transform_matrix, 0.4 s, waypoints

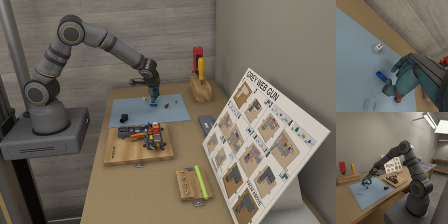R 485 148 23, 0 0 -100, 30 95 0, 11, tips 14 23 90, 15 56 91, 5 36 62. Base. Camera 450 -1081 535, 7 90 -42, 99 -10 -6
matrix: -0.954 0.301 0.002 0.485 0.301 0.954 -0.002 0.148 -0.003 -0.001 -1.000 0.023; gripper: 0.011; thumb: 0.014 0.023 0.090; index: 0.015 0.056 0.091; middle: 0.005 0.036 0.062
base: 0.000 0.000 0.000

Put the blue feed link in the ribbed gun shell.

matrix: -0.953 0.302 0.002 0.486 0.302 0.953 0.005 0.148 -0.001 0.005 -1.000 -0.003; thumb: 0.014 0.022 0.091; index: 0.014 0.056 0.091; middle: 0.004 0.037 0.062
